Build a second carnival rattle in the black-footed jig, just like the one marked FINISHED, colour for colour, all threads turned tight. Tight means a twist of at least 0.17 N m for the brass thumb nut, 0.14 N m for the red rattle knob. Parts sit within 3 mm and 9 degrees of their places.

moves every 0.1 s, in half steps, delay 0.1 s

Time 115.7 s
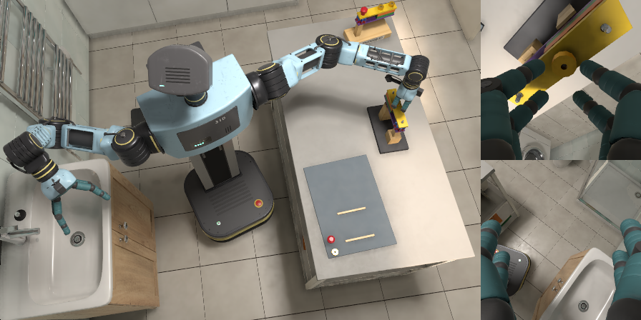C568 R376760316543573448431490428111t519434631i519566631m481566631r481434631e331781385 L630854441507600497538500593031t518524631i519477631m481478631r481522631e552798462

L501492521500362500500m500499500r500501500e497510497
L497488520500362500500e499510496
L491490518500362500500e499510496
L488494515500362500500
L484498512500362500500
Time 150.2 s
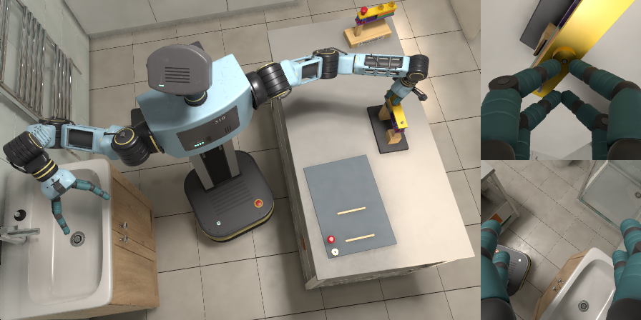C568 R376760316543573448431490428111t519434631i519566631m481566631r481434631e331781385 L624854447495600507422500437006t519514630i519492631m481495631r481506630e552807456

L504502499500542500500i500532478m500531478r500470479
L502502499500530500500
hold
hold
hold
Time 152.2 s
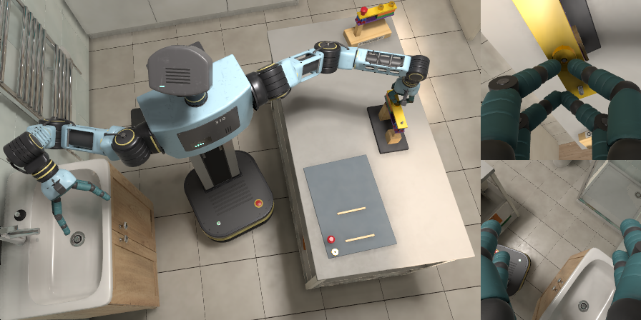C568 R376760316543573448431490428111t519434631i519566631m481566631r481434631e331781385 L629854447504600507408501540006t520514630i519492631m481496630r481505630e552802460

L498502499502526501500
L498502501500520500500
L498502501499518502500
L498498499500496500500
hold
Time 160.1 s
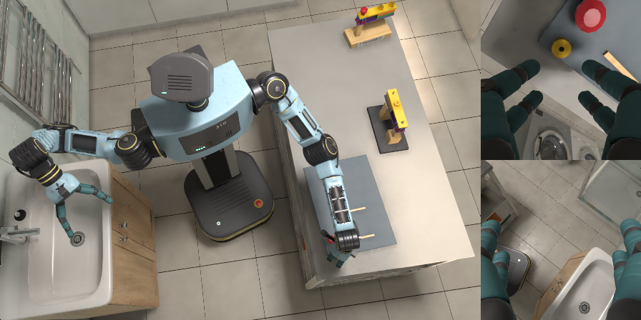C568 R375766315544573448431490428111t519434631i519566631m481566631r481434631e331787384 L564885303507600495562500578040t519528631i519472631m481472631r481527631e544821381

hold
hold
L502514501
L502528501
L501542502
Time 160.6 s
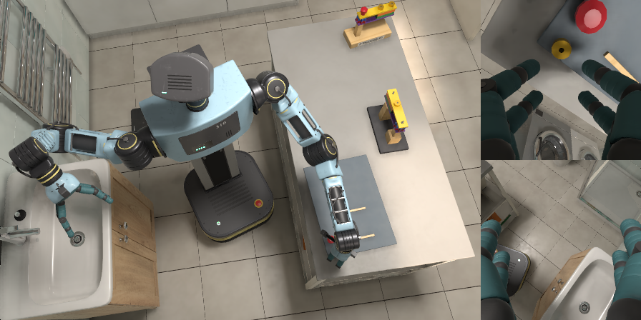C568 R375766315543573448431490428111t519434631i519566631m481566631r481434631e331787384 L565888303507600495562500578040t519528631i519472631m481472631r481527631e543821380

L501548502499500502500
L501544504
L501532504
L499522502
L499514502
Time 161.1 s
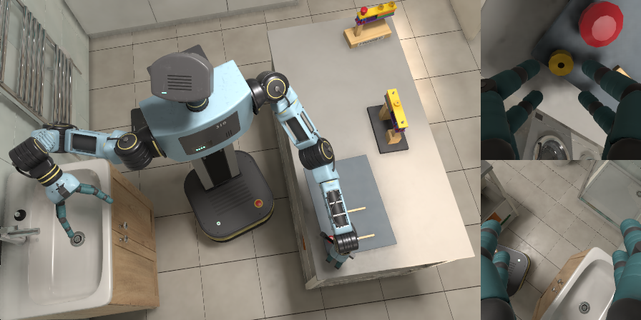C568 R375766315543573448431490428111t519434631i519566631m481566631r481434631e331787384 L565897304506600495562500578040t519528631i519472631m481472631r481527631e540821377

hold
L501502502
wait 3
Lt500495500i500505500m500505500r500496500
hold
Lt500495500r500496500
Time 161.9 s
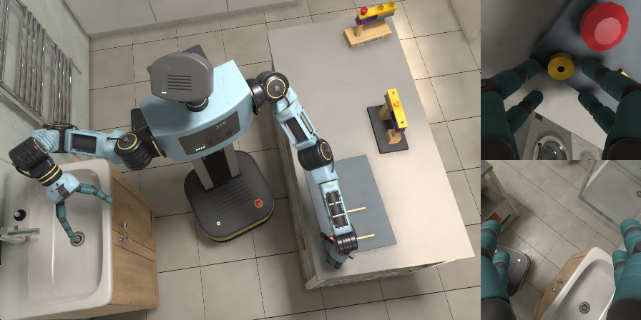C568 R375766315543573448431490428111t519434631i519566631m481566631r481434631e331787384 L565898304506600495562500578035t519526631i519474631m481474631r481526631e539820376

Lt500495500i500504500m500505500r500496500
Lt500495500i500504500r500496500
Lt500495500i500504500m500504500r500496500
Lt500495500i500504500m500504500r500496500
Lt500499499i500504500m500504500r500496500
Li500499500m500504500r500496500
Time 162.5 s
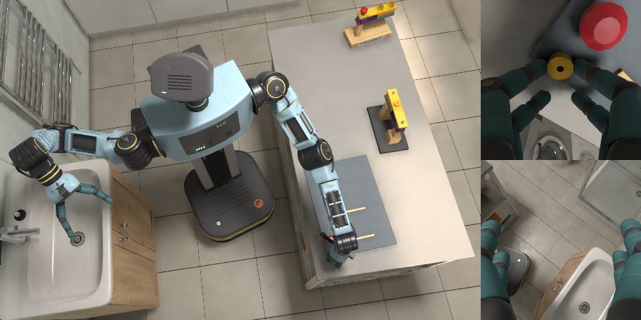C568 R375766315543573448431490428111t519434631i519566631m481566631r481434631e331787384 L565897304506600495562500578022t519518631i519480631m481483631r481518631e539820376

Lm500504501r500496501
Li500499500m500504500r500496500
Lt500501500m500505500r500496500
Lm500506500r500495500
Lr500495500
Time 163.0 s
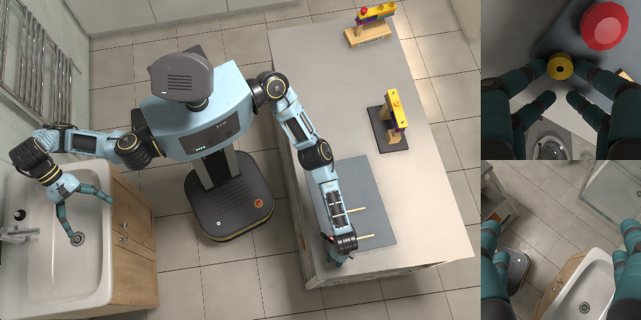C568 R375766315543573448431490428111t519434631i519566631m481566631r481434631e331787384 L565898304506600495562500578024t519520631i519479631m481489631r481512631e539820376

Lm500505500r500495500
Lm500505500r500495500
Lt500501500r500495500
Lt500499500i500504499m500503499r500497499
Lt500494499i500510498m500509496r500492496
Lt500490497i500515495m500514492r500487493
Li500514495m500514492r500486493
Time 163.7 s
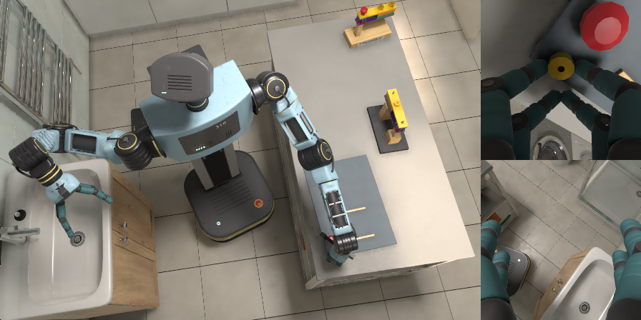C568 R375766315543573448431490428111t519434631i519566631m481566631r481434631e331787384 L565898303506600495562500578021t519519631i519482631m481494631r481506631e539821376

Lt500491497i500514495m500514493
L499488502m500514493
L499472502t500494499i500510497m500510496r500491496
L512454518500490500500t500497499i500506498m500506497r500494497
L533442546500472500500
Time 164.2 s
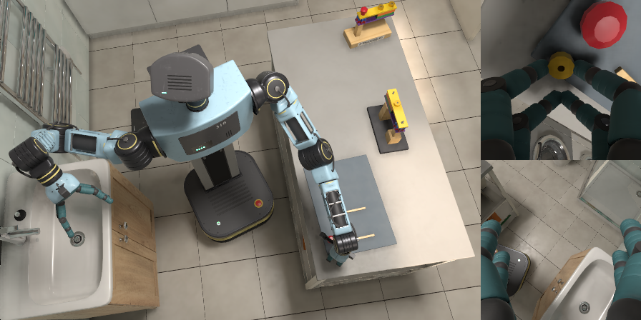C568 R375766315543573448431490428111t519434631i519566631m481566631r481434631e331787384 L565895303506600495562500578020t519518631i519482631m481495631r481506631e541821379

L552440571500454500500t500495499i500508498m500508497r500493497
L565446590500442500500t500494498i500509497m500510495r500491496
L570450597500438500500t500493498i500511496m500511495r500490495
L571452599502436501500t500492498i500512496m500512494r500488495
L571454601501436502500t500492497i500514495m500514493r500487494
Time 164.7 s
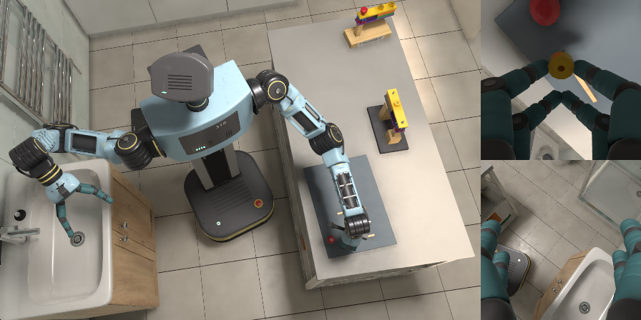C568 R375766316544573448431490428111t519434631i519566631m481566631r481434631e331787384 L577882320509600497528501596020t519518631i519482631m481495631r481506631e552824397

L568456603501434502500t500491497r500486493
L565458606502432501500
L562458609502432501500
L560458611502432501500i500515495
L558458610502432501500
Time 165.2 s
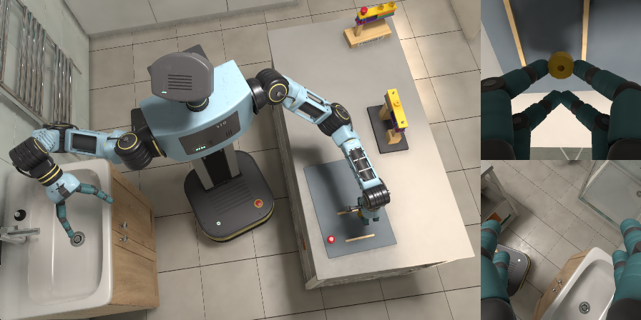C568 R375766316544573448431490428111t519434631i519566631m481566631r481434631e331787384 L592872343508600501477501597019t519517630i519482631m481495631r481506631e559822415

L556460610502432501500
L553462613502432501500
L550464617502432501500
L546464617502430501500e505470576
L543466619500430500500e500474572
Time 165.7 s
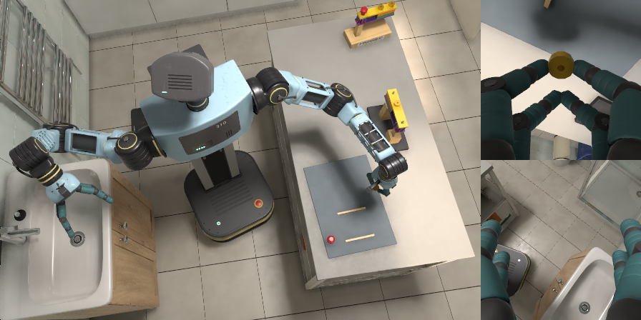C568 R376766316544573448431490428111t519434631i519566631m481566631r481434631e331787384 L604864369506600505431500572019t519518630i519482631m481495631r481506631e561817432

L543466619502430501500
R499500502 L540468622502430501500e492478562
L536470623502430501500e488478561
L532472624502428501500e486476560
L527474625502428501500e484482554
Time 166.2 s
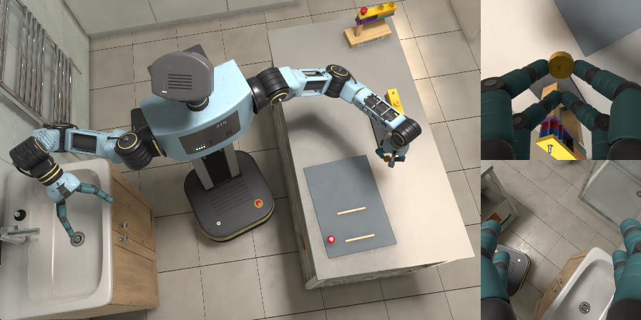C568 R376766316543573448431490428111t519434631i519566631m481566631r481434631e331787384 L613857395502600507404500526019t519518630i519482631m481495631r481506631e558812447

L525476626504430501500e480484551
L525478626504430499500e482484545
L520478627504430499500e482480545
L516480628502430501500e479486540
L513482630502430501500e479482540
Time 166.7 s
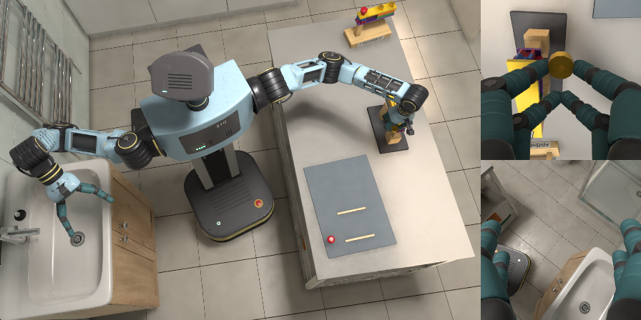C568 R376766316543573448431490428111t519434631i519566631m481566631r481434631e331787384 L619851423498600507404500472019t519518630i519482631m481495631r481506631e554809457

L512484629502430501500e481486532
L510486629502430501500e483490525
L508488628502430501500
L503500606504444501500
L501516566504466499500
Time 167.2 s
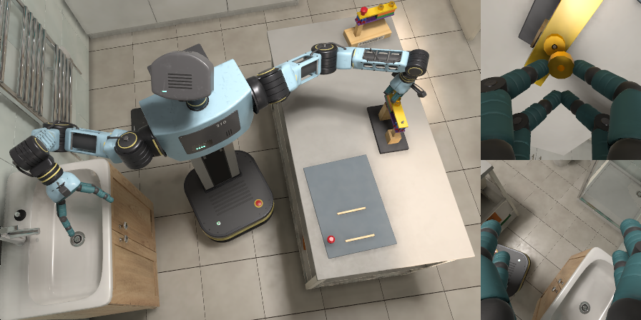C568 R376766316543573448431490428111t519434631i519566631m481566631r481434631e331787384 L621848452494600504432499427019t519518630i519482631m481495631r481506631e551807462

L501522529504484499500
hold
Lt500493498i500512495m500512494r500489494
Lt500496499i500508497m500508496r500493497
Lt500497499i500506498m500506497r500495498
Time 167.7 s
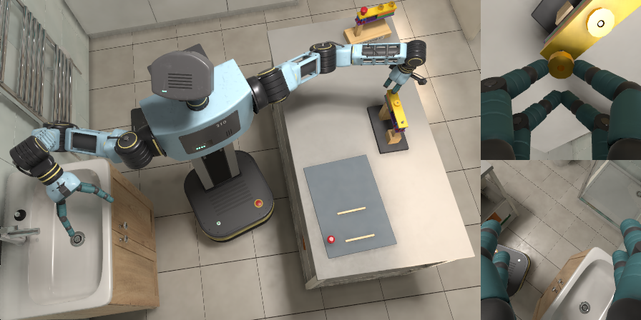C568 R376766316543573448431490428111t519434631i519566631m481566631r481434631e331787384 L622851458493600505440500420019t519518631i519482631m481495631r481506630e550808463

hold
L498500499
hold
L498504499
L498508499
L496512499
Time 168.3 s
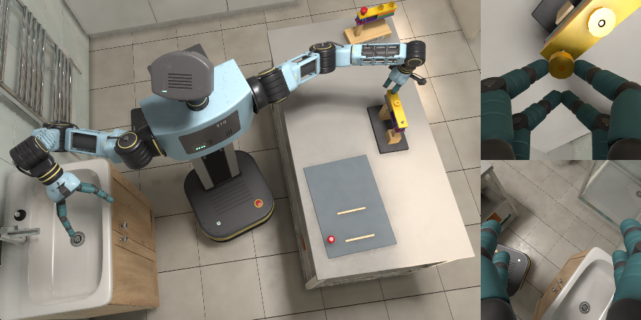C568 R376766316543573448431490428111t519434631i519566631m481566631r481434631e331787384 L621852458493600505440500420021t519518631i519482631m481495631r481507631e550808463

L496512499
L498512499
L498512499
L498512499
L500512500
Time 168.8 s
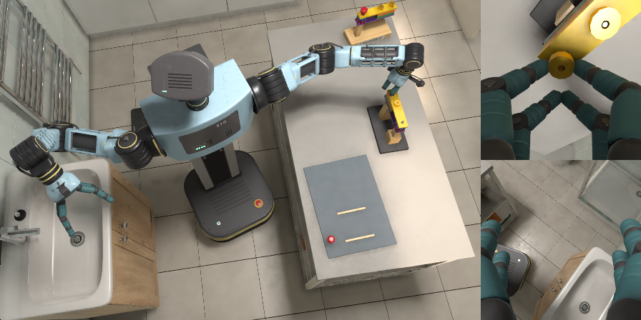C568 R376766316543573448431490428111t519434631i519566631m481566631r481434631e331787384 L621855458493600505440500420021t519518631i519482631m481495631r481507631e549809463

L501512498
L499512498
L498508499
L500498500t500496499i500508498m500508497r500492497
Lt500495499i500509497m500509496r500492496
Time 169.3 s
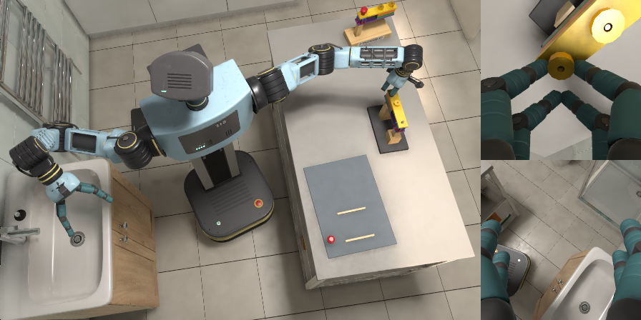C568 R375766316544573448431490428111t519434631i519566631m481566631r481434631e331787384 L621856458494600505440500420020t519518630i519482631m481495631r481507631e549810462

L501498498
hold
hold
hold
L501500502500526500500t500496499i500506498m500506497r500494498
L505500505500554500500
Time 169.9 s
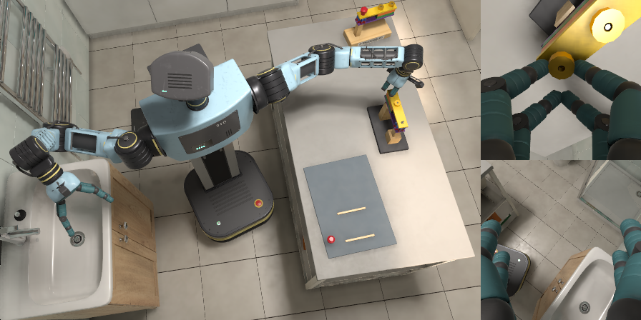C568 R376766316543573448431490428111t519434631i519566631m481566631r481434631e331787384 L621856458494600505437500423020t518518631i519482631m481495631r481507631e549809462

L509500506500586500500
L513500507500606500500t500497499
L515500506500620500500t500496499i500508498m500508497r500492497
L518500503500624500500t500495499i500510497m500510496r500491496
L519498499500624500500t500494498i500511496m500511495r500489495e501478511
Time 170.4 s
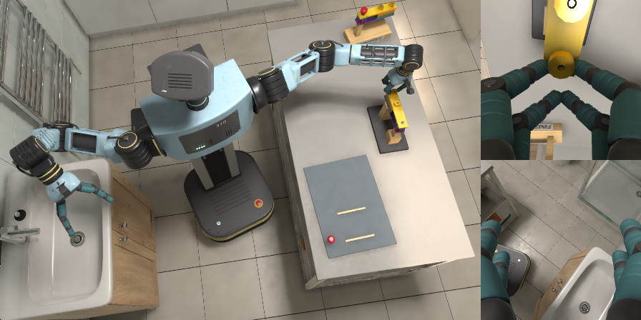C568 R376766316543573448431490428111t519434631i519566631m481566631r481434631e331787384 L625856460500600508400500493020t519518631i519482631m481495631r481506631e549806464

L518500494500624500500t500493498i500512496m500512494r500488494e501478511
L517500492500626500500t500492497i500514495m500514493r500487493
L513498489500626500500r500486493
L510498486500624500500e501504498
L508500484500624500500
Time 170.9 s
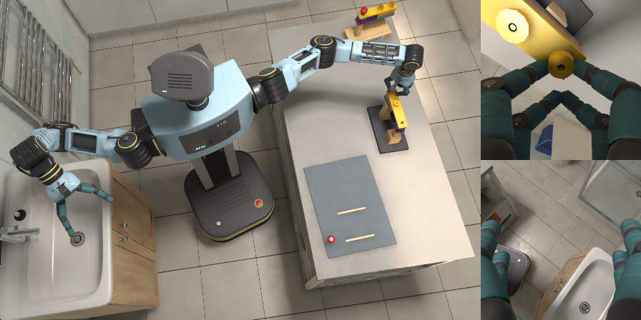C568 R376766316543573448431490428111t519434631i519566631m481566631r481434631e331787384 L629856458506600505439500579019t519517630i519482631m481495631r481506631e549803466

L507500483500624500500
L503500482500622500500
L498500485500608500500e499508498
L495500486500590500500
L496500491500556500500
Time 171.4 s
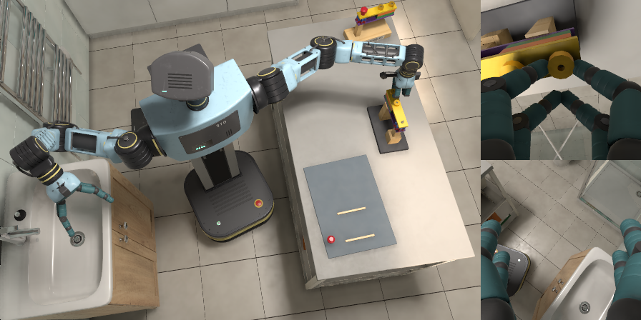C568 R376766316543573448431490428111t519434631i519566631m481566631r481434631e331787385 L629857454508600498522500598019t519517630i519482631m481495631r481506631e549804465

hold
hold
hold
hold
L499500502500494500500t500496499i500507498m500507497r500493497
L499498502500486500500t501500500i500501500m500499500r500499500
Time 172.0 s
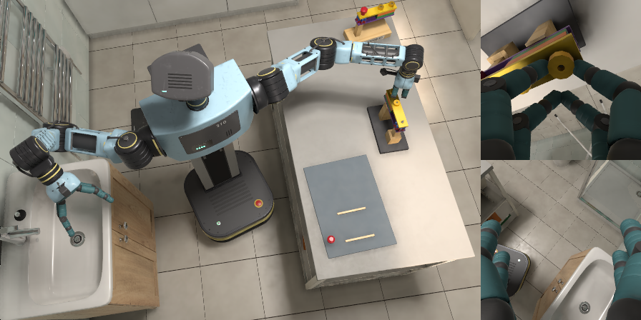C568 R376766316543573448431490428111t519434631i519566631m481566631r481434631e331787385 L629857454507600497532500595019t519517630i519482631m481495631r481506631e550804465

L500496506500464500500t500502500i500498500m500498500r500502500
L499492510501440498500t500504500i500496500m500496500r500504500
L498490514501410498500t500508500i500493500m500488500r500513500
L496488515500390500500t500507500i500493500m500485500r500514500
L494490515500378500500t500502500i500498500
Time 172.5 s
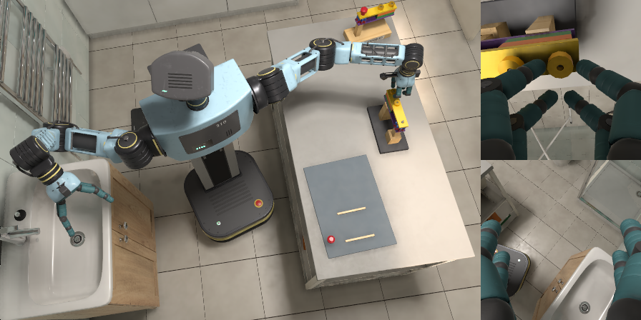C568 R376766316543573448431490428111t519434631i519566631m481566631r481434631e331787385 L629855456508600501480500598034t519525631i519475631m481484632r481517631e549806465

L492490514500376500500t500498501i500502500r500506500
L488494513502374501500e502508494
L485496510500374500500t500498500e502508494
L481498508500374500500
L480498505500374500500
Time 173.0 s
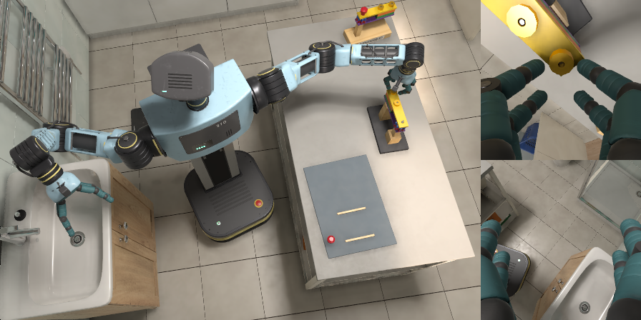C568 R376766316543573448431490428111t519434631i519566631m481566631r481434631e331787384 L627854459503600507407500537030t519523631i519477631m481477631r481522631e549808463

L481500501502374501500
L480500497502374501500
L481500493500374500500
L482500489500374500500e503520482
L485498486500374500500e505518481
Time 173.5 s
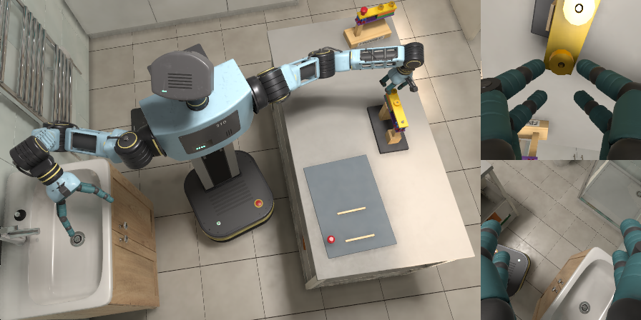C568 R376766316543573448431490428111t519434631i519566631m481566631r481434631e331787385 L622854459496600506418500442029t519522631i519477631m481477631r481522631e550813459

L488500484500376500500e504520478
L490500483500376500500e505522474
L493500480502374501500e506522470
L497498481502374501500
L501498480500378500500
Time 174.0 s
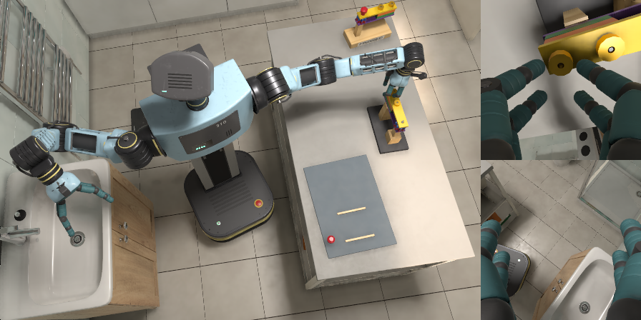C568 R376766316543573448431490428111t519434631i519566631m481566631r481434631e331787384 L620854455492600500504500400029t519522631i519477631m481477631r481522631e551818453

L504500485500396500500
L504500486500418500500
L502500492500452500500
L501498496500478500500
hold
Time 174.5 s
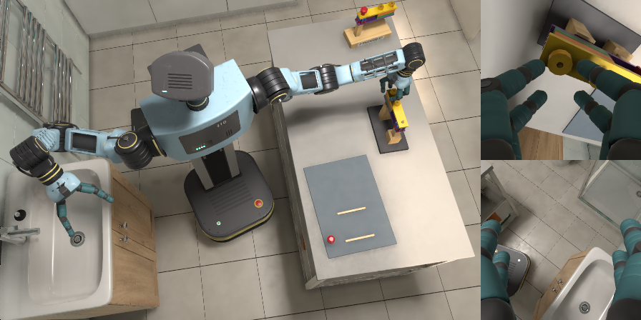C568 R376766316543573448431490428111t519434631i519566631m481566631r481434631e331787384 L621854452493600495557500418029t519522631i519477631m481477631r481522631e552821448

hold
L498500499
Lt500495500i500505500m500506500r500495500
L498498499e497496510
L498496501500502500500t500495500i500505500m500506500r500495500
L498496501500504500500t500495500i500505500m500506500r500495500
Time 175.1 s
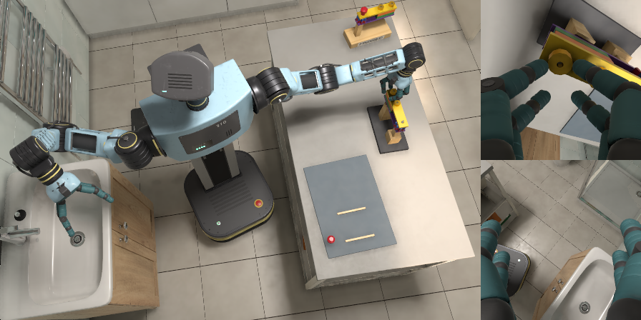C568 R376766316543573448431490428111t519434631i519566631m481566631r481434631e331787384 L621854453493600495557500418020t519518631i519481631m481482631r481518631e552820449

Lt500495500i500505500m500506500r500495500
Lt500501500i500505500m500506500r500495500
L498500499500502500500i500500499m500506500r500495500
L498500499500504500500i500499500m500506500r500495500
Lm500506500r500495500
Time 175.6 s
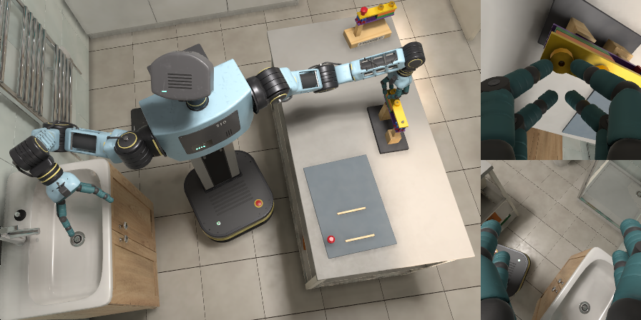C568 R376766316543573448431490428111t519434631i519566631m481566631r481434631e331787384 L621853453493600495555500416017t519517631i519484631m481491631r481511631e551820449

Lm500505500r500495500
L500500500500504500500r500495500
L500500500500506500500t500496499i500507498m500507497r500494497
L498500501500512500500t500494498i500509497m500509495r500492496
L497500503500532500500t500494498i500509497m500509495r500492496
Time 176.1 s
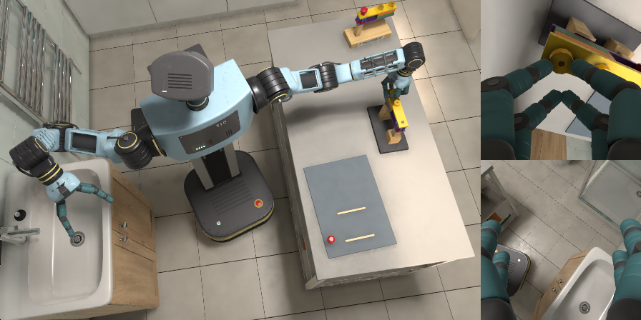C568 R376766316543573448431490428111t519434631i519566631m481566631r481434631e331787384 L621853453493600496551500414012t519515630i519487630m481495631r481507631e551820450

L496500507500556500500t500495499i500508498m500510496r500491496
L497500512500584500500t500496499i500507498m500511495r500490495
L498500516500606500500i500508497m500512494r500489495
L500500516500618500500t499495498i500509496m500513493r500487494
L504500518500624500500i500510495m500514492r500486493e493476533
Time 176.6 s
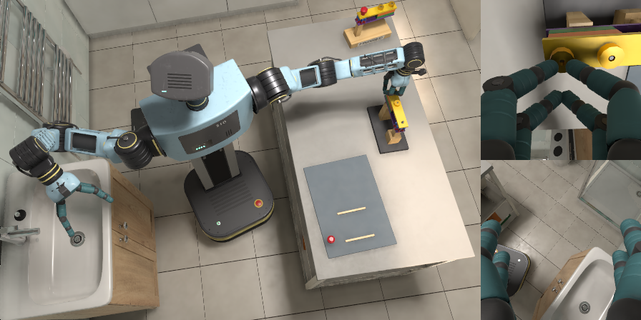C568 R376766316543573448431490428111t519434631i519566631m481566631r481434631e331787385 L620853456492600501488500401006t519512630i519490630m481496631r481507631e551817454

L506500516500624500500t500494498i500511495m500515492r500485493e493474533
L509500515500624500500t500493497i500512494m500516491r500484491
L511500513500624500500t500492497i500514494m500517491r500483491
L514500510500624500500t500491496i500515493m500518489r500482490
L517500507500626500500
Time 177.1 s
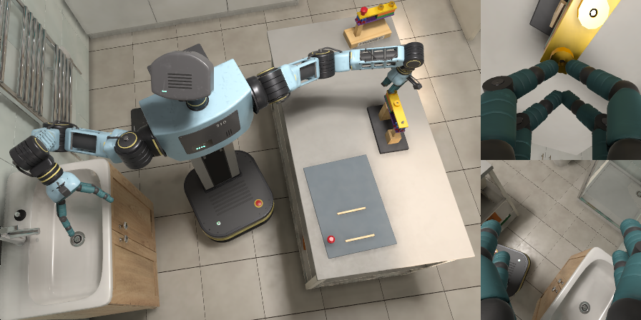C568 R376766316543573448431490428111t519434631i519566631m481566631r481434631e331787384 L623854459497600507411500455006t519512630i519490630m481496631r481507631e549812460

L518500503500626500500
L516500500500624500500
L516500496500624500500
L515500491500624500500e500478515
L513500489502626501500
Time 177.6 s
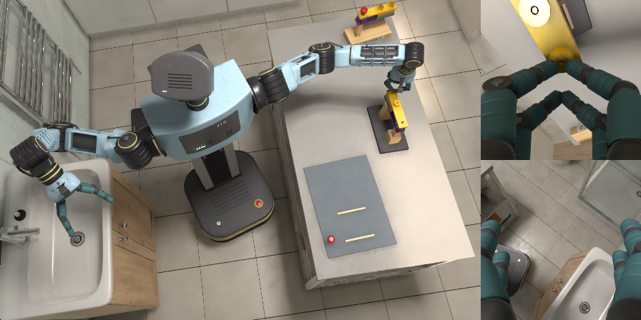C568 R376766316543573448431490428111t519434631i519566631m481566631r481434631e331787384 L627854459504600507413501549006t519512630i519490630m481496631r481507631e549808464

L512500487502626501500
L508500486500624500500
L505500483500624500500
L502500484500622500500
L500500485502608501500
